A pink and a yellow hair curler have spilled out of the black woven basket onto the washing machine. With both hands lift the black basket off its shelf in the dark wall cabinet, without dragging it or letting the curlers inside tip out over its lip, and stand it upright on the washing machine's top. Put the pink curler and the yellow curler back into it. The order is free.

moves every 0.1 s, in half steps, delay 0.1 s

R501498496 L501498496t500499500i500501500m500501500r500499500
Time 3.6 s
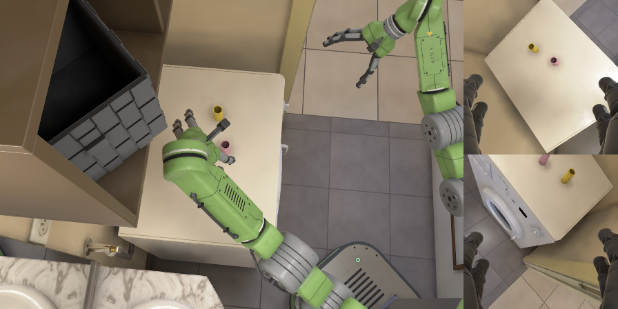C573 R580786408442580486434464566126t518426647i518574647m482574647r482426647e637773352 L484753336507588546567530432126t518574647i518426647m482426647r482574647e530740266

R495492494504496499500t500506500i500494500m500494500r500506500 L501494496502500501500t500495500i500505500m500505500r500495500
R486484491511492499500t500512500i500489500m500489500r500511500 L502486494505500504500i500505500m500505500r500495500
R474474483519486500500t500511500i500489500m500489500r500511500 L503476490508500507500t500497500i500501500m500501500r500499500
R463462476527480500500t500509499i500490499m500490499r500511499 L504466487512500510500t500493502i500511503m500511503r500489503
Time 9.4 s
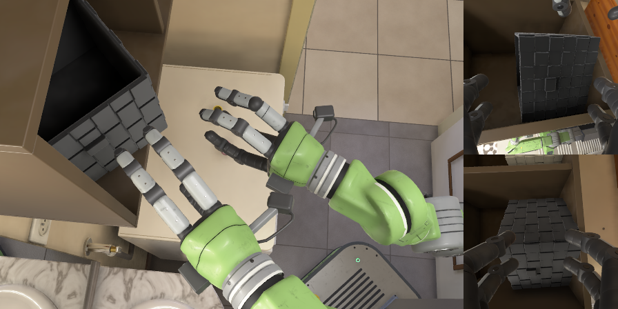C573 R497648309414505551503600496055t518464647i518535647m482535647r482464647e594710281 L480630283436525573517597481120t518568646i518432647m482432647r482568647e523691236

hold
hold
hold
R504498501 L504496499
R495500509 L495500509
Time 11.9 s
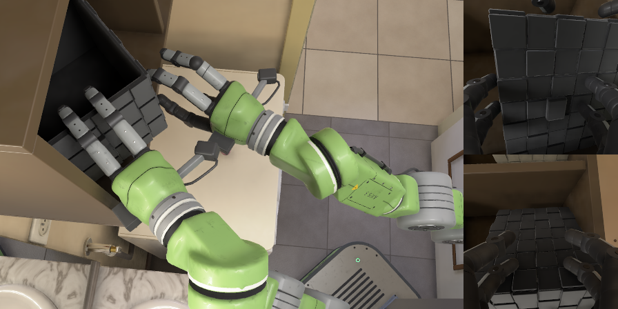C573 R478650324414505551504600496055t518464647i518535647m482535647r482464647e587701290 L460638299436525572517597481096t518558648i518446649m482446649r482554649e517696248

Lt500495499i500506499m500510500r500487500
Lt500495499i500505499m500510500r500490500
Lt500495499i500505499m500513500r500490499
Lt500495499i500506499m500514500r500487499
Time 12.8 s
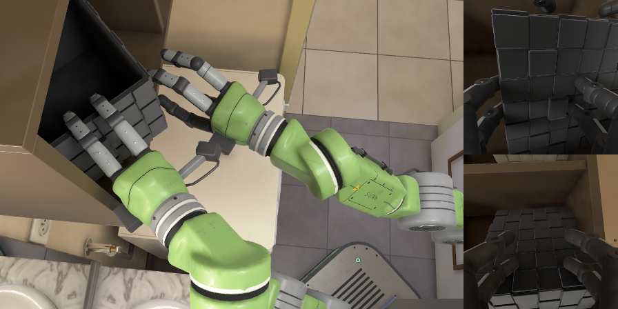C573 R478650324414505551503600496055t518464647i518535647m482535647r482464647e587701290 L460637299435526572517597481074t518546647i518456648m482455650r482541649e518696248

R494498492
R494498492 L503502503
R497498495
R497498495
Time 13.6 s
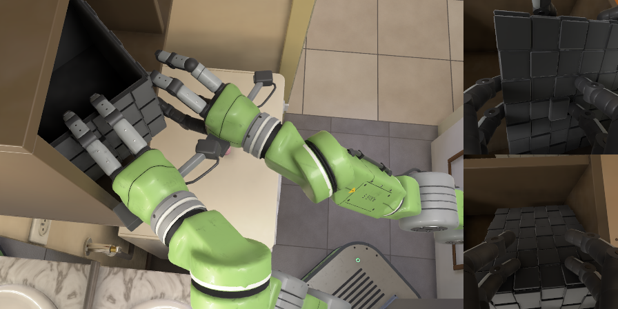C573 R476649323415505552504600496055t518464647i518535647m482538647r482467646e586699289 L460637299435526571518597481072t518546647i518459647m482458650r482542650e518695248

R510474501r500495501 L516478509i500502499
R513476500m500498500e495486503 L520476508m500507500
R513480500r500494501 L519480508501500503500i500502499m500508500
L515486505i500504498m500509499
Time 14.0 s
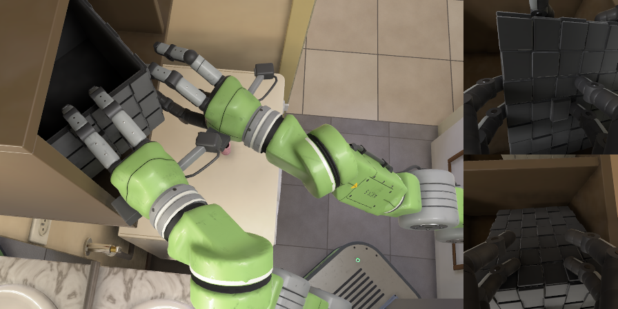C573 R476645324415505552504600496055t518464647i518535647m482537647r482466647e586696289 L461633300435526571518597481071t518546647i518459647m482460650r482543650e519692249

Rr500494500 L511494504
R504498495r500494500 Li500506499m500507500r500488500
Rm500499499
R506496495 L510496503
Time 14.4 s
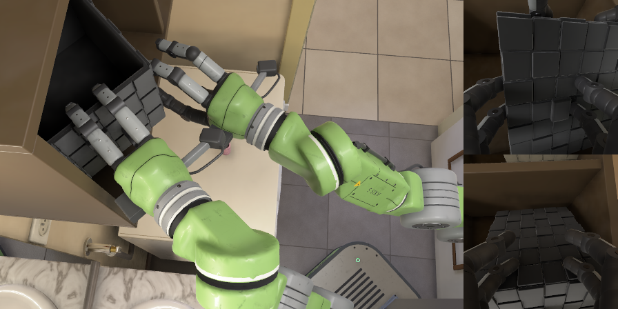C573 R477644324415505552504600496055t518464647i518535647m482536647r482464647e586695289 L462632300435526571518597481069t518546647i518461646m482462649r482544650e520691249

R520496498r500495500 L523496507
R535496501 L539496510
R552496501498500499500e501528503 L556496509
R563494501m500499500 L569494507
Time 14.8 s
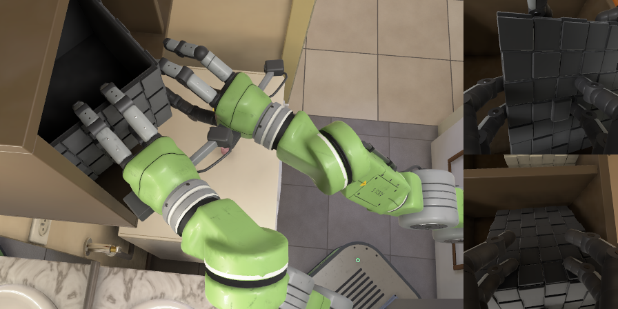C573 R481644324415505552504600496055t518464647i518535647m482536646r482463646e587697290 L465633301435526571518597481069t518546647i518461646m482462650r482544650e521691250

R577494495 L583492503499504502500
R589492490 L595492498
R598496489r500497501 L602494496
R601496492499500497500m500499501 L605494499500502500500
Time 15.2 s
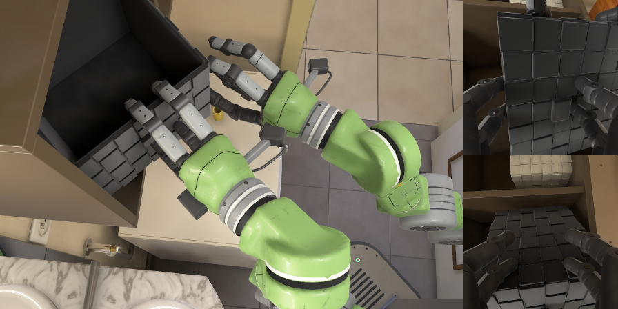C573 R497644324415505552504600496055t518464647i518535647m482536646r482463646e590706290 L481632301435526572517597481069t518546647i518462646m482462650r482544650e527692253

R599496497499502497500r500498501 L605496505
R599498504m500500501 L605496512498504499500
R598498508499502497500 L604496516
R598498509r500499500 L604496516500504500500
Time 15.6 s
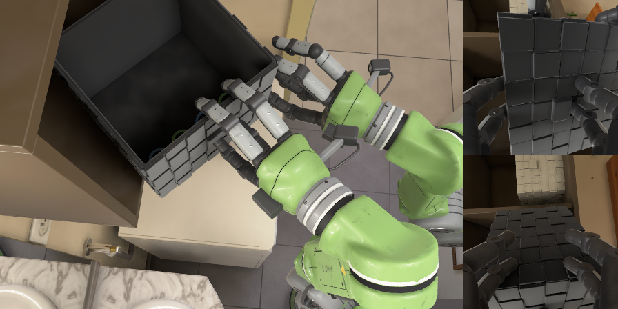C573 R518643325415506553504600495055t518464647i518535647m482536647r482463647e596712290 L502631302436527572518596480069t518546647i518462646m482463650r482544650e539691258

R594498508 L600498516500504500500
R588498506499500497500m500500499 L594498515
R576498505r500499499 L582498513501504498500
R562498503499500497500 L566498510
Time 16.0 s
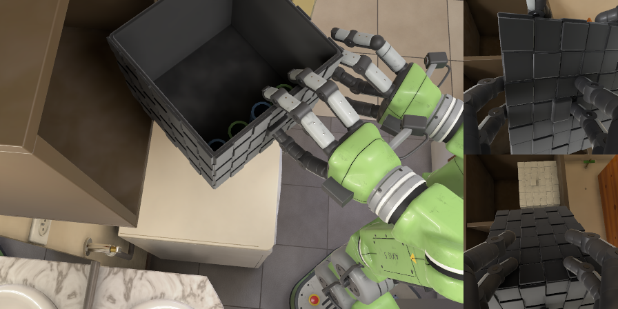C573 R537643328416507554504600494055t518464647i518535647m482536647r482463647e603714292 L521631305437527573518596479068t518546647i518462646m482463650r482544650e557691262

R544500501 L550498507
R530500499r500499500 L534498504500502500500
Re486502504 L520498502
R503500497
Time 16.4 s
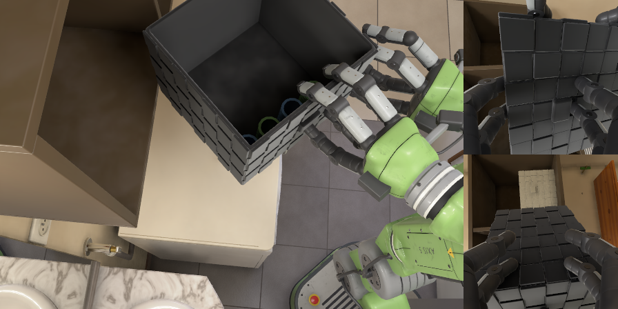C573 R546643329416507554505600494055t518464647i518535647m482536646r482463646e606715293 L529631306438528573518596479068t518546647i518462646m482463650r482544650e567690263

R499500496r500500501
R502498494500500500500m500499500
hold
hold
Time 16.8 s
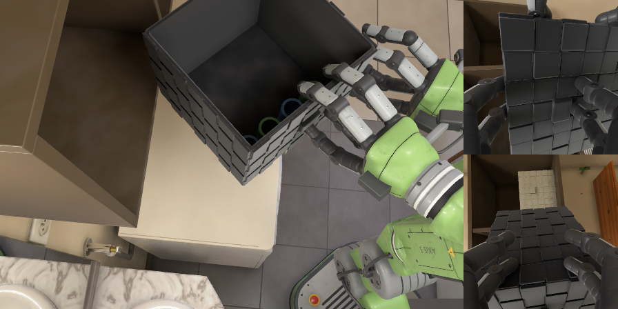C573 R545643329416508554505600493055t518464647i518535647m482536646r482464647e604715293 L529631306438528573519596479068t518546647i518462646m482463650r482544650e568690263

R503500497 Le499506496
R503506497 L508506502
R501518496r500500499e499518502 L506518502e497522501
R501532496e497532501 L506530502e497536503
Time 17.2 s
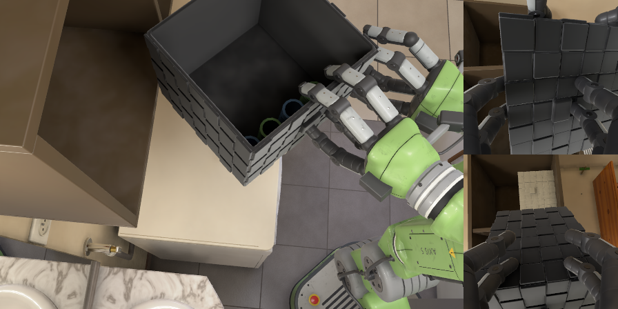C573 R546644329416508555505600493055t518464647i518535647m482536646r482464647e604715293 L529632306438528573519596479068t518546647i518462646m482463650r482544650e569691262

R501544496e497544501 L506542502e499546504
R501552496e500552500 L506550500e498556506
R501558496e500560500 L506558500e496562505
R501552496e499554502 L506550500e499556504
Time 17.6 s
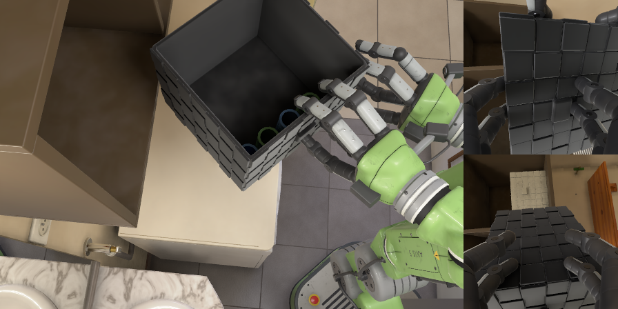C573 R546655329417508554505600493055t518464647i518535647m482536646r482463646e604725293 L529643307438528573518596479068t518546647i518462646m482463650r482544650e569700262

R504544495m500498501r500501501e499546502 L508542500e499546504
R504540495e499542502 L508538500e499544504
R504540495e499542502 L508540500e499544504
R501542496e499542502 L506542500e497546503
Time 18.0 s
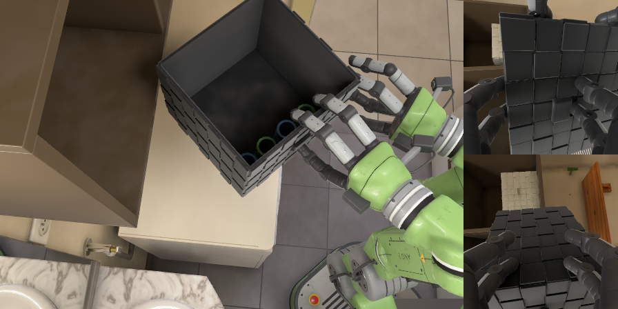C573 R546665329416508554505600493055t518464647i518535647m482536647r482464647e604735293 L529653307438528573518596479068t518546647i518462646m482463650r482544650e569710262

R501544496e499544502 L506542500e497548503
R501542496e499542502 L506540502e499544504
R501540496m500499499e499542502 L506538500e499544504
R501540496r500501499e499542502 L508538500e499544504
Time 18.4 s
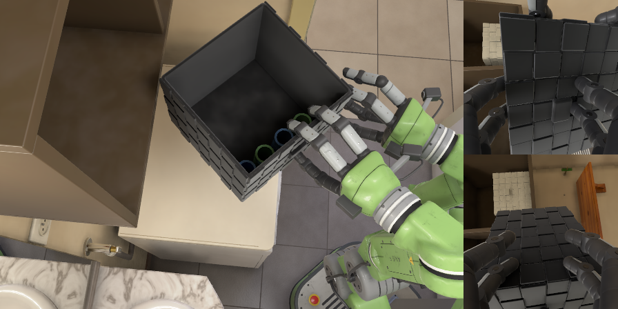C573 R546674329417508554505600493055t518464647i518535647m482536647r482464647e604744293 L529662307438528573518596479068t518546647i518462646m482463650r482544650e568720262

R503534497e497536501 L508534500e499540504
R503524497e497528501 L506524500e499530502
R501512496e497514501 L506510500e499516502
Re500504500
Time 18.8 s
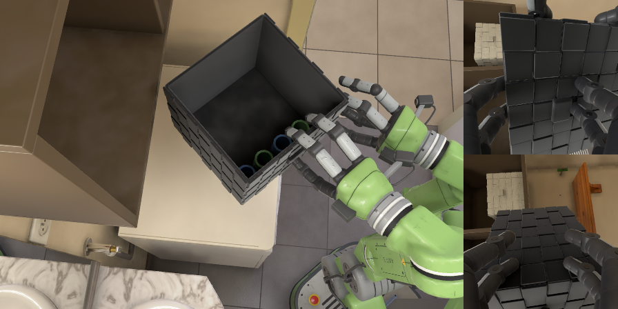C573 R546680329416508554505600493055t518464647i518535647m482536647r482465646e604752294 L529669307438528573518596479068t518546647i518462646m482463650r482544650e569727262

hold
R504500495
hold
hold
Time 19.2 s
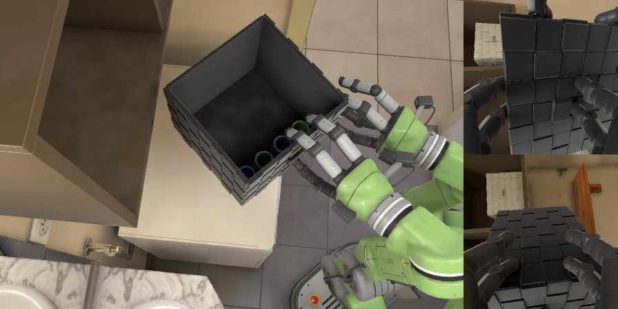C573 R546680329416508554505600493055t518464647i518535647m482535646r482464646e604752293 L529669306438528573518596479068t518546647i518462646m482463650r482544650e569728262

R499512497m500501500 L506510502
R498528499r500500501 L503526505
R495548503 L500546508
R492566506501498498500 L497564510
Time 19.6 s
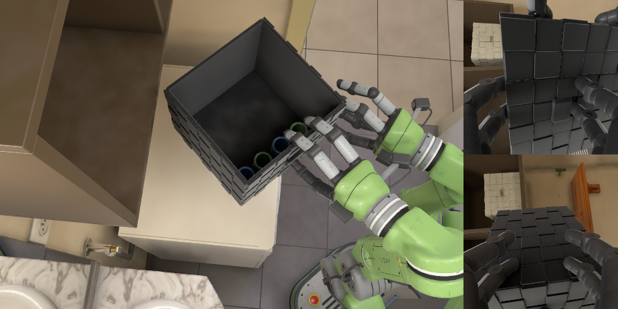C573 R545684329417507555504600493055t518464647i518535647m482536646r482464647e604755294 L529673307438528573518596479068t518546647i518462646m482463650r482544650e568730262

R489584509 L496582511500500500500
R488598511 L495596515
R488606511499498497500 L495604515
R487608508 L493606515498500499500
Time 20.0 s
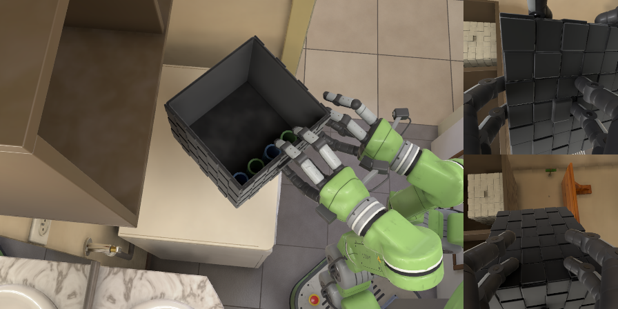C573 R543703332416507554505600493055t518464647i518535647m482536646r482464647e605772296 L526691310437528573518596479068t518546647i518462646m482463650r482545650e565747268

R487608508r500499499 L492606512
R487610508 L492608512
R487610507 L492608512
R487610507499498497500 L492608512499500497500
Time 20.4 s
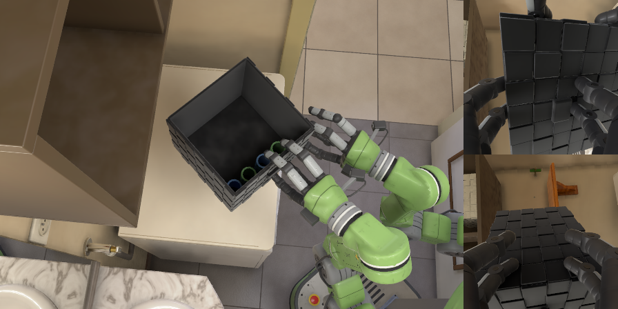C573 R540726334416508554505600493055t518464647i518535647m482536646r482464646e610793297 L524714312437528572518596479068t518546647i518462646m482463650r482545650e562770271

R486610506 L490608512
R486610506499500497500 L490608512498502499500
R486610504 L490608512
R485610502 L489608509499502497500
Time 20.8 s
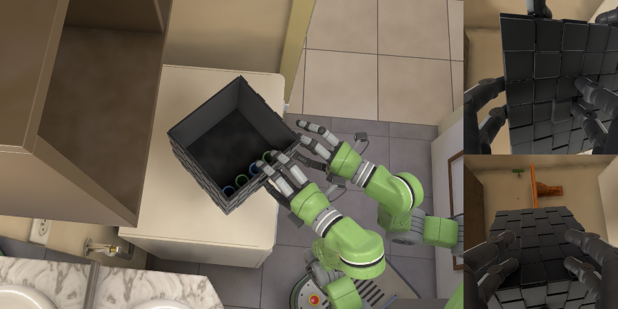C573 R537750337416510554506599491055t518464647i518535647m482536646r482464646e618812296 L521738314437529572519596478068t518546647i518462646m482463650r482545650e560793270

R483608501501500498500r500499501 L485606508499502497500
R479608502m500500501 L483608507
R472608504e527530494 L478606510e508598446
R465604504 L470602509
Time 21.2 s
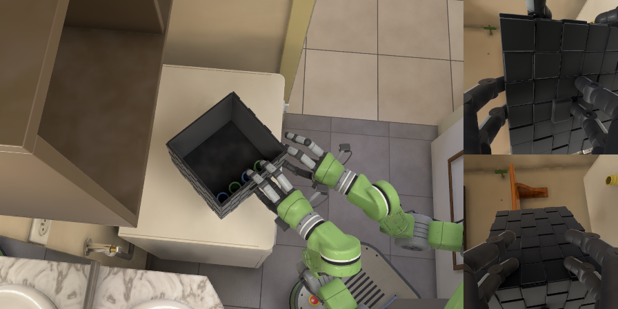C573 R533773338417510554507599491055t518464647i518535647m482536647r482464647e629826294 L516761316438530572520595477068t518546647i518462646m482463650r482544650e558816266

R455598505500496500500m500499500r500499500 L462596509500498500500i500498502m500505500
R443590507500494500500 L451588510500496500500i500497502m500507500
R432584510500492500500m500500499 L442582511500494500500i500497502m500509499
R424576510500490500500m500500499 L434574511502492501500
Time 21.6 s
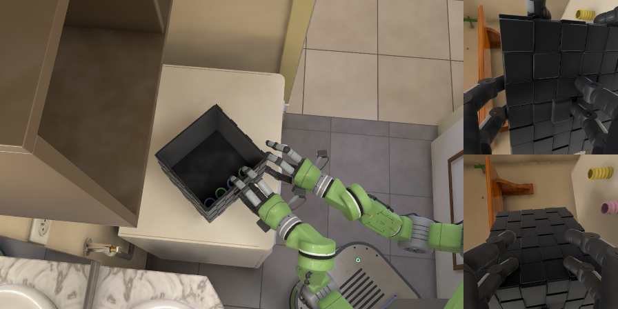C573 R522793340415511552507599491055t518464647i518536647m482536647r482464647e634834293 L506781318436531570521595476071t518546647i518460647m482464650r482544650e561833254

R417568510502488501500 L430568510502492501500i500501500m500508499
R415564511502488501500 L427562511502492501500i500502499m500507499
R415560509500488500500 L427558511501490503500
R420556509500490500500e451498516 L430554510501490503500e501508490
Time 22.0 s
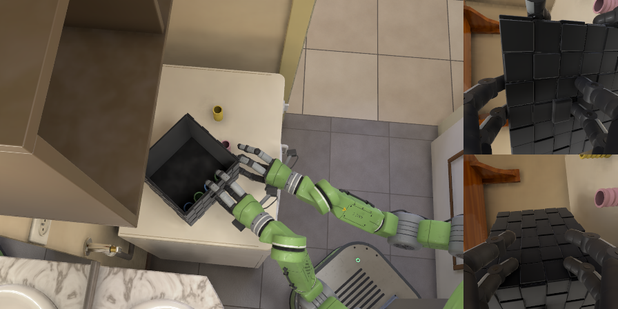C573 R503808343412511546508599492055t518464647i518536647m482536646r482464647e627835296 L489796320432532566523595478070t518546647i518460647m482465650r482545650e561840247

R444556506502492501500 L453556509
R475556501 L480556504503496503500
R495550496 L497548501503498503500
R501540496 L506538500
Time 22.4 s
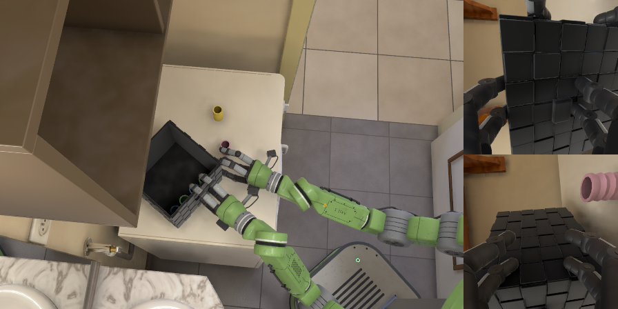C573 R493821345410511542509599492055t518464647i518535647m482536646r482464647e621835298 L480809321429532563524595479070t518546647i518461647m482465650r482545650e563842243

R501530496500498500500 L506528502
R501522496 L503522503
R501514496m500500501r500501500 L503512503
R501506496 L504504501
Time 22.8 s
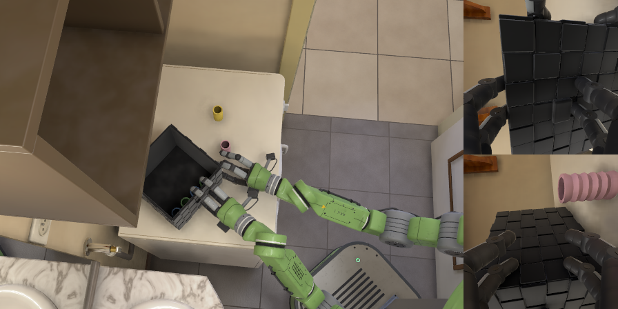C573 R493827345410511542509599492055t518464647i518535647m482535646r482463647e622836297 L480815321429531563523595479070t518546647i518461647m482464650r482544650e566845239

R501504496 L506502502
Rm500503501
hold
Rm500504500
R501502498m500505500r500502499 Lm500507500r500490500
R504502501 Li500501500m500503500r500496500
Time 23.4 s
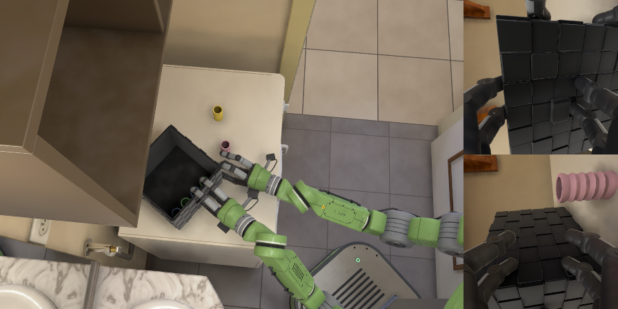C573 R493828344410511542509599492055t518464647i518535647m482533647r482463647e622837297 L480816320429531563523595479071t518546647i518460647m482463650r482543650e567845239

R509502505m500506500r500503499 Li500499500m500501500r500501500
R514498509r500502500 Lt500501500m500499500
R516496509m500501500r500500501 Lt500503500i500498500r500502500
R520494504m500498500 L504498501t500504500i500498500m500499500r500503501
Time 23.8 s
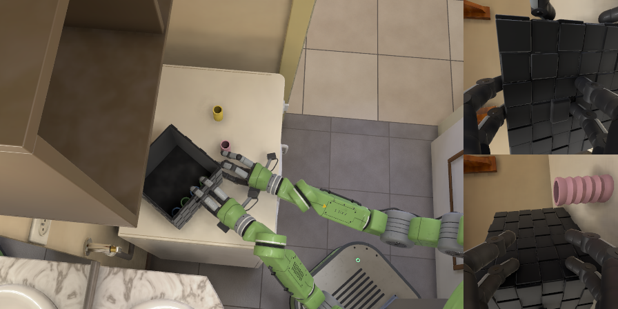C573 R494828345410511541509599492055t518464647i518535647m482539647r482465646e623837298 L480816321429531563523595479072t518546647i518458647m482461650r482544650e567845239

R521492498r500499500 L504496499t500505500i500495500m500496499r500506501
R528486490 L505492497t500509500i500485500m500487497r500518499
R537482482 L508486494m500481496r500519497
R545474476m500499500 L520480483t500504499i500491499r500514496
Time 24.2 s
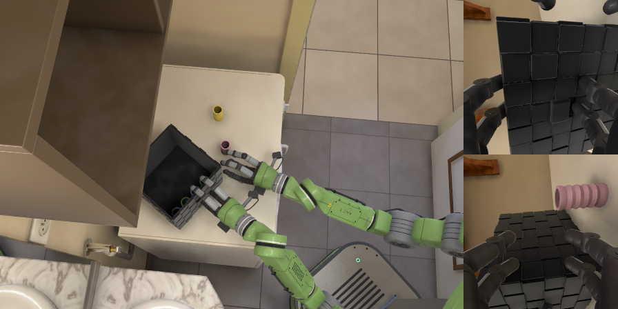C573 R498827345410511541509599492055t518464647i518535647m482537647r482465646e627838297 L480816321429531563523595479084t518553647i518452647m482456649r482552651e567845239

R548466473 L532476470t500501500m500493499r500505497
R551460470 L544472459r500500499
R552460468 L548468454r500498499
R536472480 L535476467m500501500r500497499
